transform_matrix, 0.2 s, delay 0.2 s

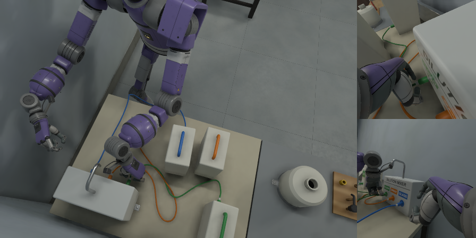R 642 -15 900, 4 72 -69, 68 49 55, 12, tips 18 28 106, 18 66 107, 7 43 74, -10 40 66. L 598 274 822, 30 -22 -93, 22 -93 30, 12, tips 17 -28 107, 17 -66 108, 7 -44 73, -10 -40 66. Base. Camera 669 494 1840, -38 -17 -91, -51 86 5
right matrix: -0.737 0.675 0.039 0.642 0.489 0.493 0.720 -0.015 0.467 0.549 -0.693 0.900; gripper: 0.012; thumb: 0.018 0.028 0.106; index: 0.018 0.066 0.107; middle: 0.007 0.043 0.074; ring: -0.010 0.040 0.066
left matrix: 0.927 0.222 0.303 0.598 0.295 -0.929 -0.223 0.274 0.232 0.296 -0.927 0.822; gripper: 0.012; thumb: 0.017 -0.028 0.107; index: 0.017 -0.066 0.108; middle: 0.007 -0.044 0.073; ring: -0.010 -0.040 0.066
base: 0.000 0.000 0.000

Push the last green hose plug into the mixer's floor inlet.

right matrix: -0.737 0.675 0.039 0.642 0.489 0.492 0.720 -0.015 0.467 0.549 -0.693 0.900; thumb: 0.018 0.027 0.106; index: 0.018 0.066 0.108
left matrix: 0.928 0.221 0.301 0.600 0.294 -0.929 -0.224 0.276 0.230 0.297 -0.927 0.820; gripper: 0.004; thumb: 0.017 -0.033 0.107; index: 0.017 -0.060 0.108; middle: 0.007 -0.044 0.074; ring: -0.010 -0.040 0.065
